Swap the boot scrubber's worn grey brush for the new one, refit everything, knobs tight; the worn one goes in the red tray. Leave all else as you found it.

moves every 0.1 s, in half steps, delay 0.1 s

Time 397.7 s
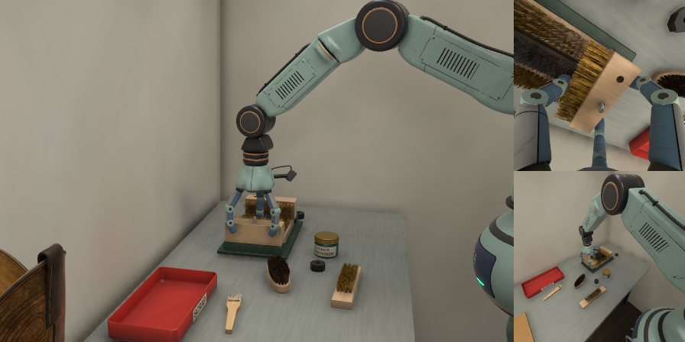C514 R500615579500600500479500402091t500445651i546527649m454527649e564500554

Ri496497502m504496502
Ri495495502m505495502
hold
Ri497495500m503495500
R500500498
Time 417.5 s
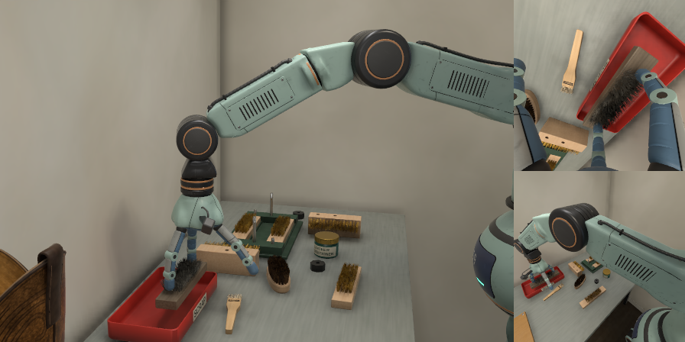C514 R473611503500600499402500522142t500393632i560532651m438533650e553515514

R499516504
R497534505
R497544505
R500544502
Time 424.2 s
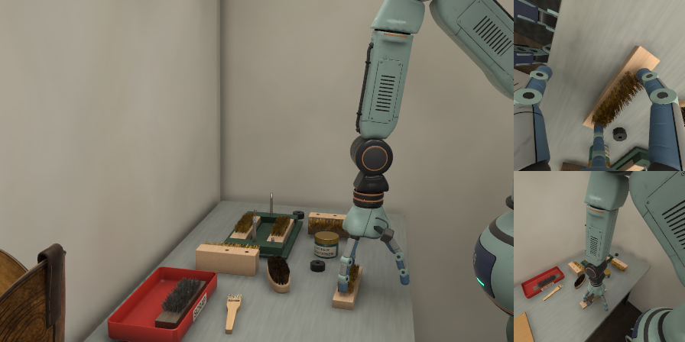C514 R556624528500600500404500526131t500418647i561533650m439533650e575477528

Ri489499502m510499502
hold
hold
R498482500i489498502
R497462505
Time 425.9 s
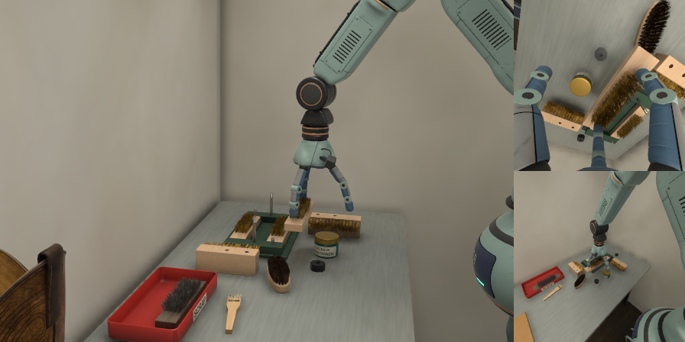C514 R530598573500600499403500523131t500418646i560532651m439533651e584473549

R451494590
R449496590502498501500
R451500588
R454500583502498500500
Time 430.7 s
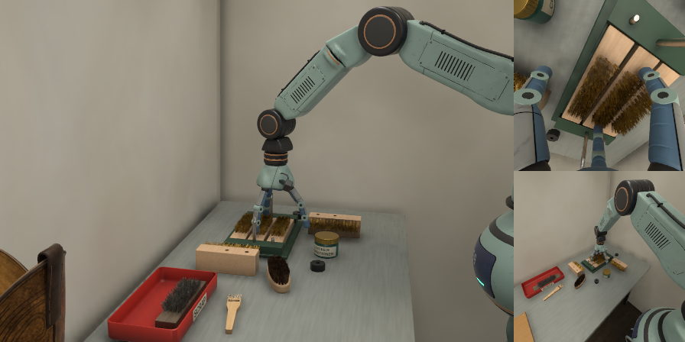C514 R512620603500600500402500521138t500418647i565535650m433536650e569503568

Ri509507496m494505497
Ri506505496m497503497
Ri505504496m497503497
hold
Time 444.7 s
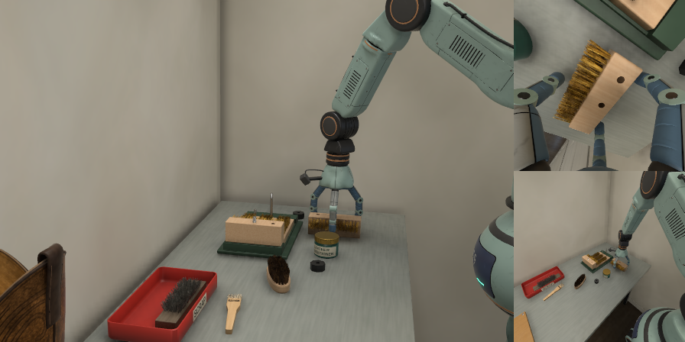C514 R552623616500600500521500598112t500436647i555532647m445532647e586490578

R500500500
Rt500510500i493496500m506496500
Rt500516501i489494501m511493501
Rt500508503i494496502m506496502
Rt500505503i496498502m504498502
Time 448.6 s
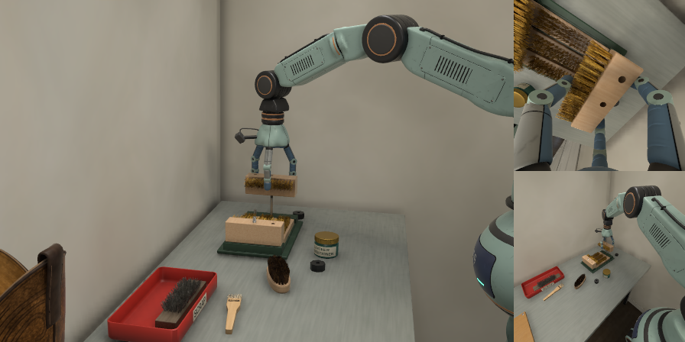C514 R510599629500600500522500598091t500448652i546528652m454528652e574507578

R502508500
R502508500
R500508500
R500510500
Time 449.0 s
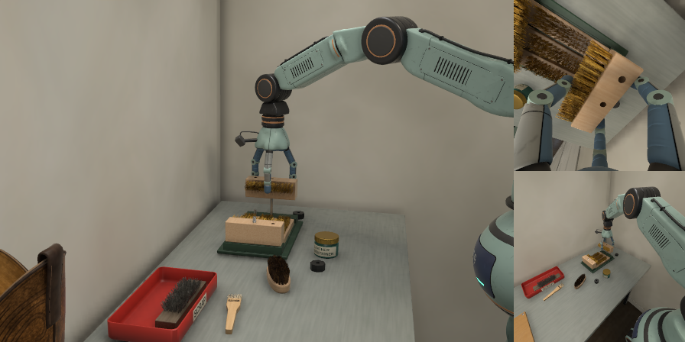C514 R510601629500600500522500598091t500448652i546528652m454528652e573508578

R500506500
R500504500
hold
hold
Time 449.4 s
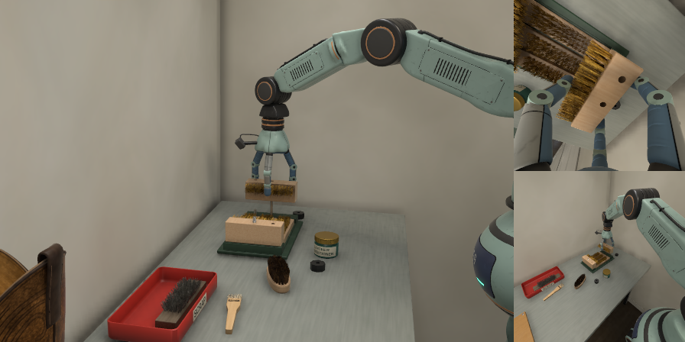C514 R510603629500600500522500598091t500448652i546528652m454528652e573509578

hold
hold
R500510500
R500524500
R500532500
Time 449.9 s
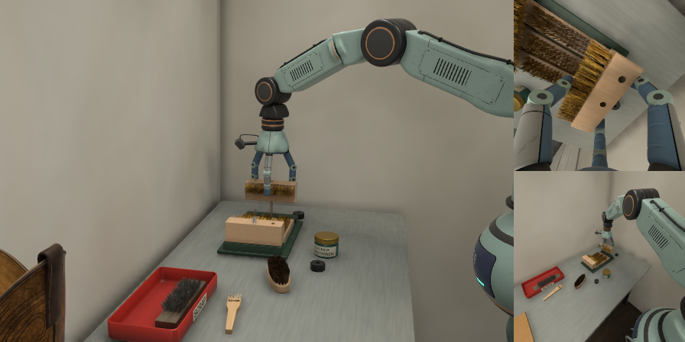C514 R510604629500600500522500598091t500448652i546528652m454528652e573509578

R500534500
R500530500
R500522500
R502520500
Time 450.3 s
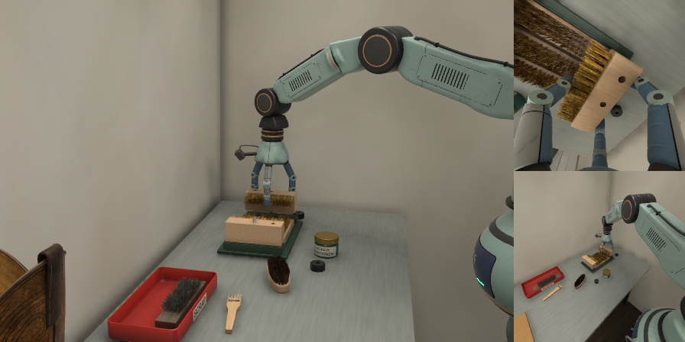C514 R510611629500600500522500598091t500448652i546528652m454528652e572513579

R502518500
R500510500
hold
hold
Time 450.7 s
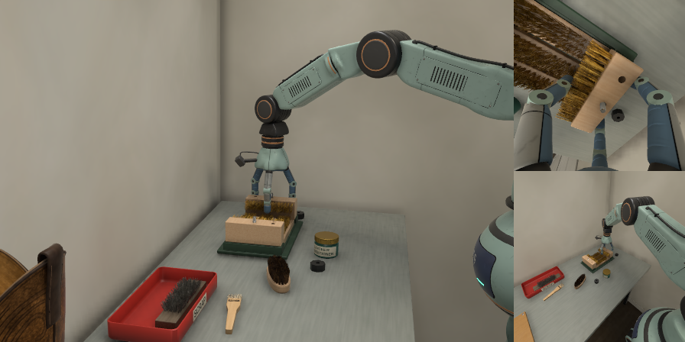C514 R510615629500600500522500598091t500448652i546528652m454528652e571515580

hold
Rt500483498i509505499m491505499
Ri512506498m488506498
Rt500483497
R500502500t500488496i507504497m493504497
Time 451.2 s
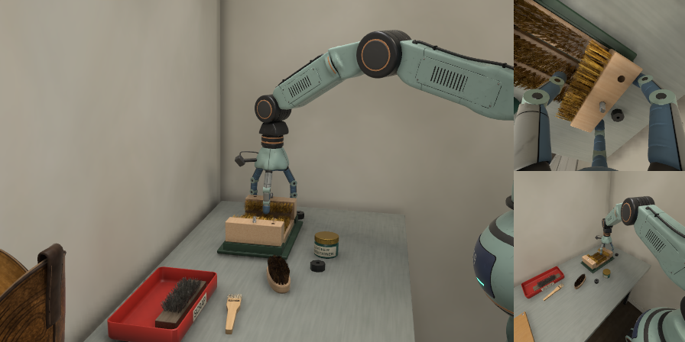C514 R510614629500600500522500598112t500434651i554532651m446532651e571515580

Rt500494496i504502497m496502497
Rt500498497m497501498
Rt500504498i501500498m499500498
Rt500505500i499499499m501499499
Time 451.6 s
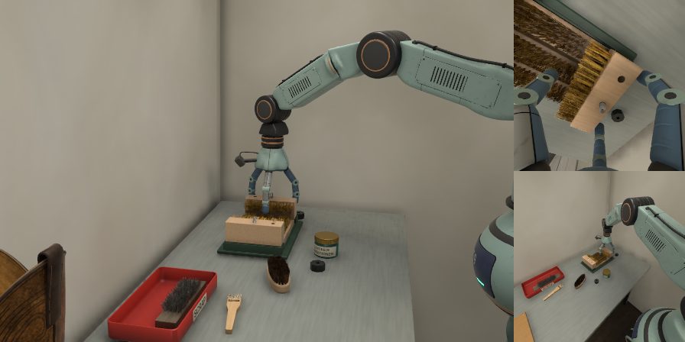C514 R510615629500600500522500598123t500428647i559534647m441534648e571515580

Rt500504500
hold
Rt500501500
Rt500501500
R500496500t500505500i496497500m504498500
R500480500t500512500i490494500m509495500
R500462500500498500500m509494500
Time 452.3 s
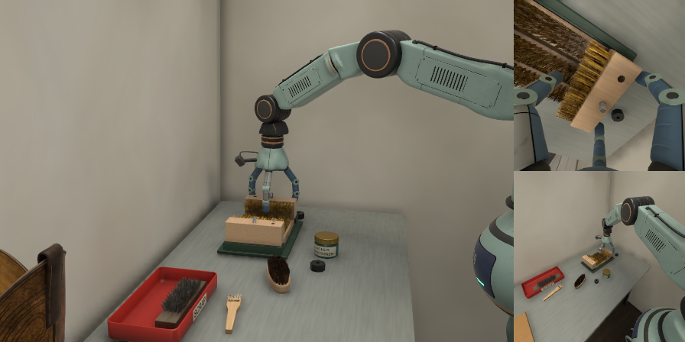C514 R510614629500600500522500598113t500435647i556532647m444532647e571515580

R502450501500486500500t500508500i490495500m509494500
R508448506500468500500t500505500i490495500m510494500
R519454518500444500500t500504500i490494500m510495500
R532468529500422498500t500505500i490494500m510495500
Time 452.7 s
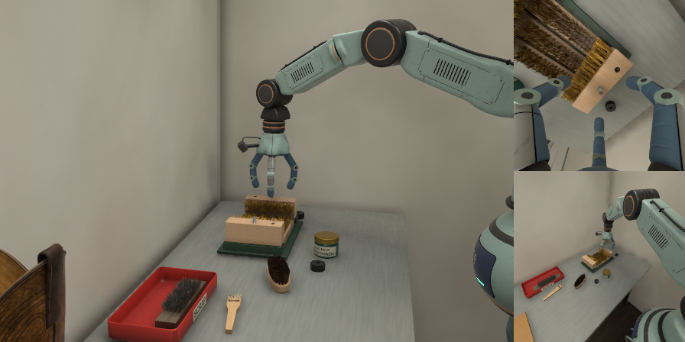C514 R512603631499600500498500600085t500447647i542524647m457524647e574508579

R542478539500408498500t500507500i490494500m510494500
R548486544500404500500t500509500i489494500m511494500
R548492546500404500500t500511500i495497500m505497500
R546494545500406500500t500512500i495497500m505497500
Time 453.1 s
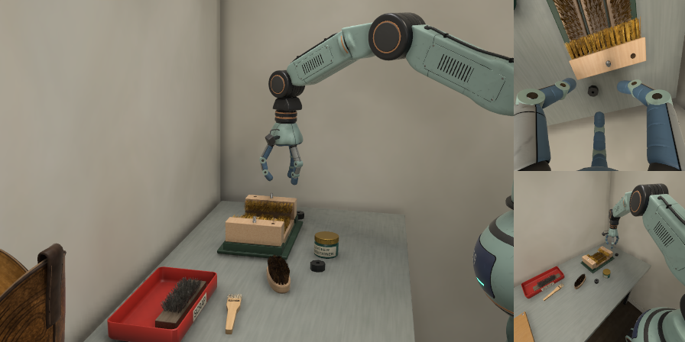C514 R521599639499600500441500581064t500455647i532518647m468519647e578505582

R542498537500418500500t500502500i498499499m503498499
R534502531500430500500t500504499i491495498m510494498
R524516521500434498500t500505500i499499500m501499500
R513534513500434498500t500508498i494496498m506496498
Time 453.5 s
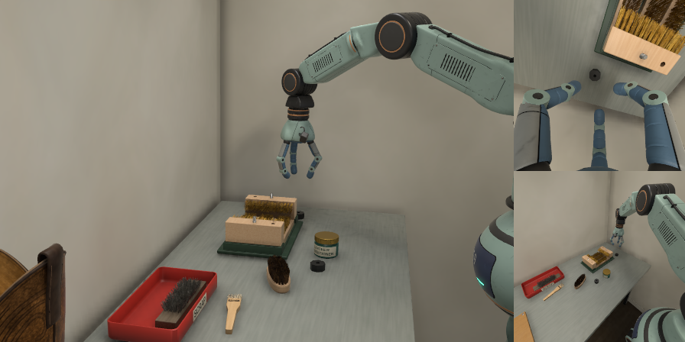C514 R529599647499600500406499533049t500462646i526515646m474515646e583505587

R506550507502422500500t500503501i503502501m497502501
R505562505502410501500
R504566501500406500500t500499501
R502566501500406500500m498501500
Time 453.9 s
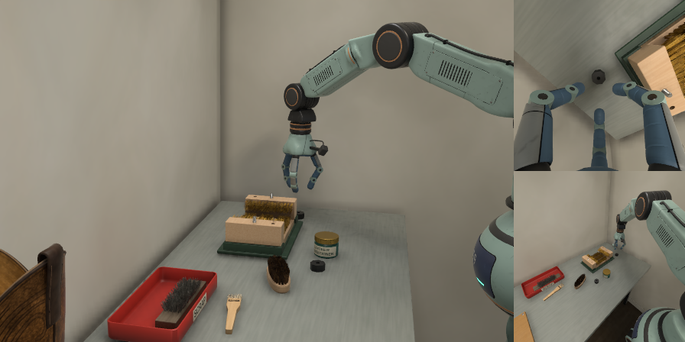C514 R530611649500600500404500474048t500467647i527516647m473516647e582511589

R498556500500418500500
R500540500500438500500
R500522500500464500500
R500508500
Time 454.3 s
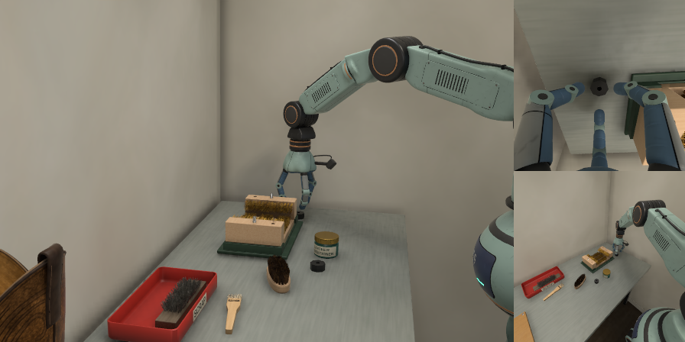C514 R530621649500600499431500427050t500467647i528516647m472516647e581518591

hold
hold
R500512498t500501500i499499500
R501526498t500506498i493496498m506496498
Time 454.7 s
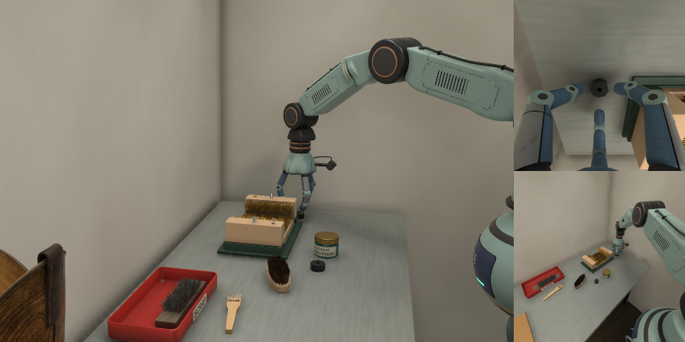C514 R530622649500600500433500426050t500467647i528516647m471516647e581519591

R502532500t500503500i498499500m502499500
R500530500t500506498i492495497m508496498
R500518500t500499501i502501501m499501501
R500506500
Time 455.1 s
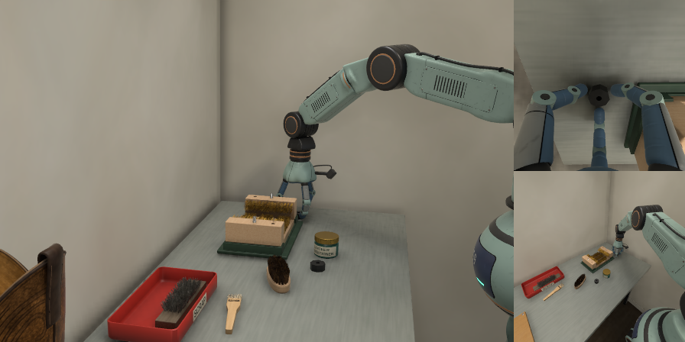C514 R531629649500600499432500426038t500472646i523513645m477514645e580523592

hold
hold
Rt500505500i496497500m504498500
R500500500500498502500i495497500
Rt500505500m504497500
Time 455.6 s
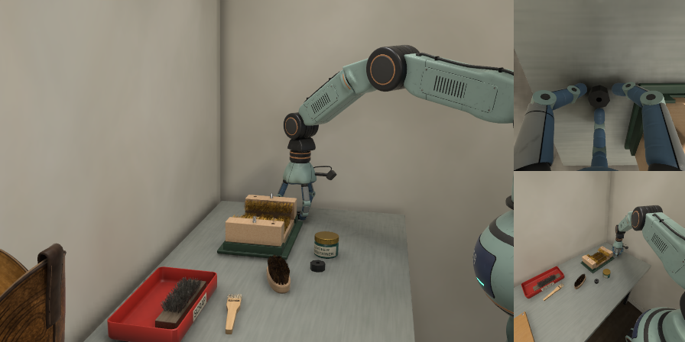C514 R531629649500600499432500426043t500471647i525515647m474515647e580524592

R500500500500498500500t500505500i495498500m504497500
Rt500505500i495498500m504498500
R500496500500496500500t500505500i495497500m504498500
R500480500500490500500t500502499i498498499m502499499
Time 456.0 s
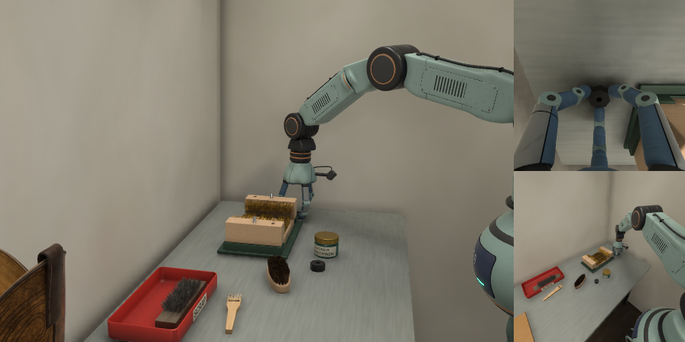C514 R530629649500600500434499425030t500478647i520512647m479512647e580523592

R498458499500478500500t500506497i492495496m507495496
R492430494500452500500t500510495i487492493m512492494
R485414487500426500500t500511495i486492492m514492493
R471414474500412500500i487492493m513493494
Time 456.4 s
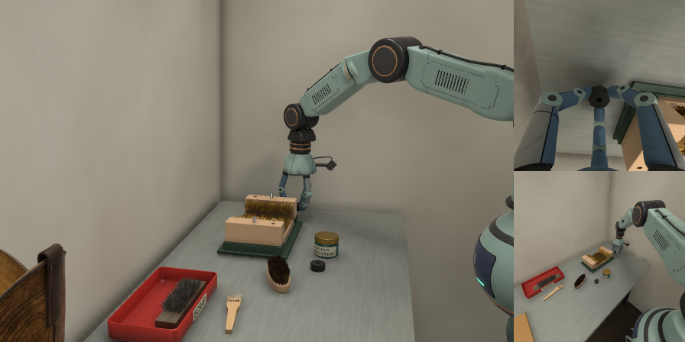C514 R530620648499600500450499414028t500478646i518511647m480511646e581517590

R456422463500410500500
R441440450500408500500
R433462444500410500500
R438482447500422500500
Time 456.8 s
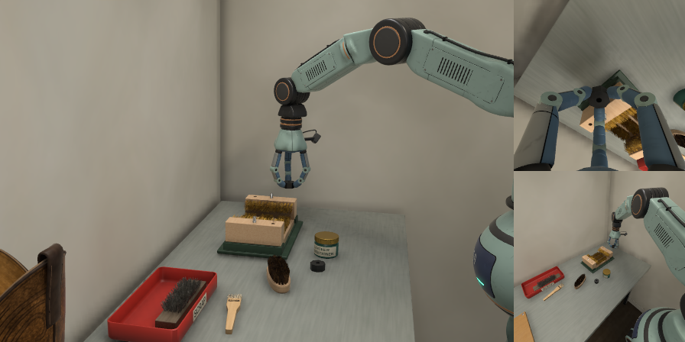C514 R521603640499600500514500401027t500479646i518511646m481511646e578508584

R453498460500442500500
R474512477500466500500
R489520490500482500500
R498514499
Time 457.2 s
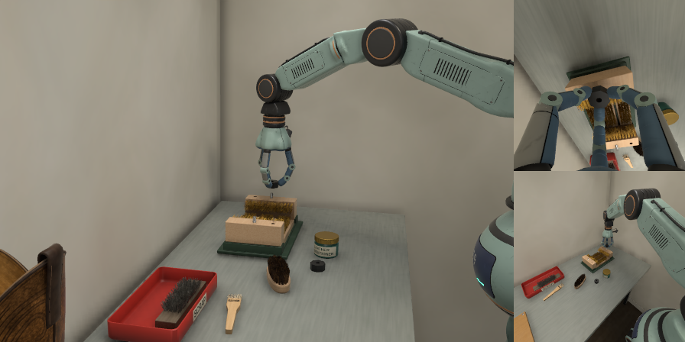C514 R511602631500600500556500417027t500479646i518511646m481511646e573509579

hold
hold
hold
R500502500
R502504500
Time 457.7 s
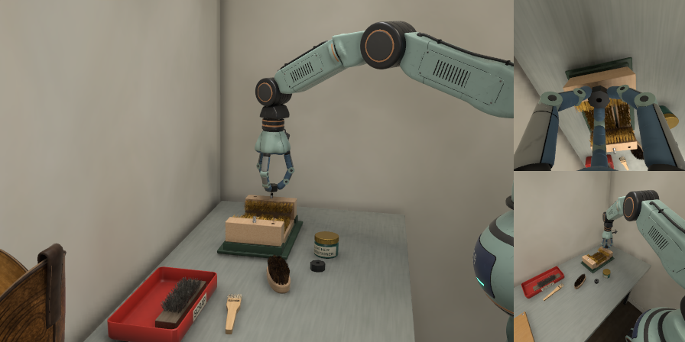C514 R511604631500600500558500419027t500479646i518511646m481511646e573510579

R502506500
R500506500i488491494m513492494
R500508500
R500508500
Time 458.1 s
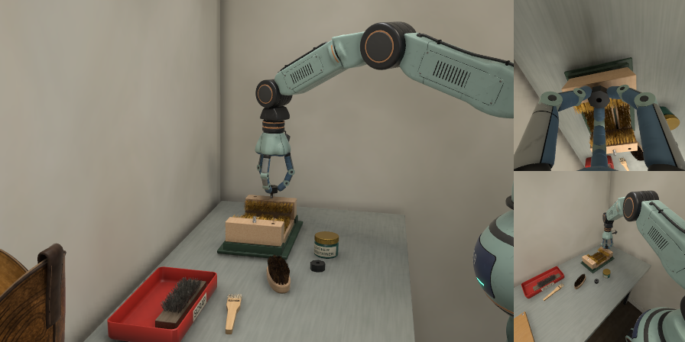C514 R511605631500600500558500419027t500479646i518511646m481511646e573510579

R500508500
R500508500
R500506500
R500506500
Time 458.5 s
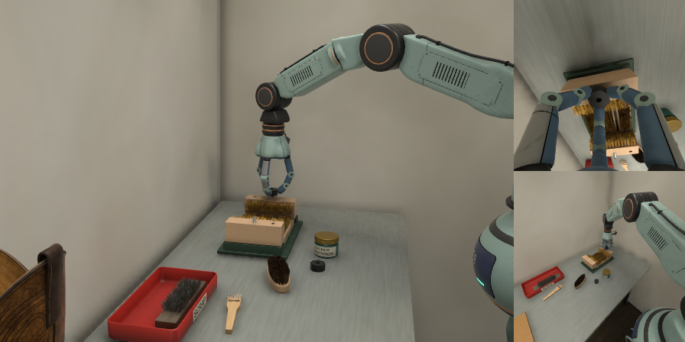C514 R511607631500600500558500419027t500479646i518511646m481511646e573511579

R500508500
R500508500
hold
R500500500
hold
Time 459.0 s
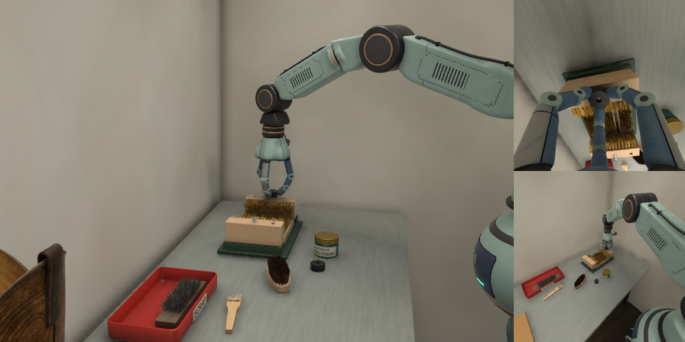C514 R511608631500600500558500419027t500479646i518511646m481511646e573512580

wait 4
R500500502
R500500502500510500500
R500500502500550500500
R500500500500594500500
R500500500500614500500i488491494m512491494
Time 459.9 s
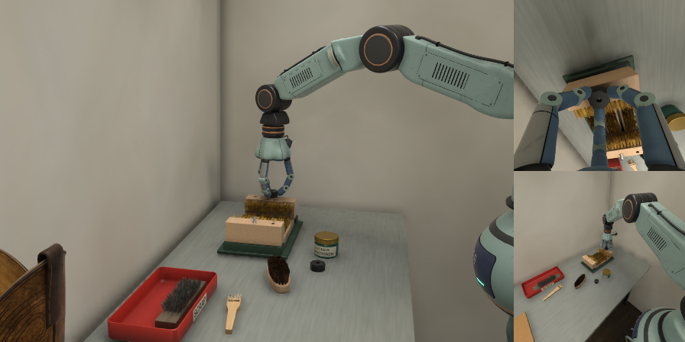C514 R511608631500600500544500410027t500479646i518511646m481511646e573512580

R500500502500618500500
R500500502500618500500
R500500502500618500500
R500500502500620500500
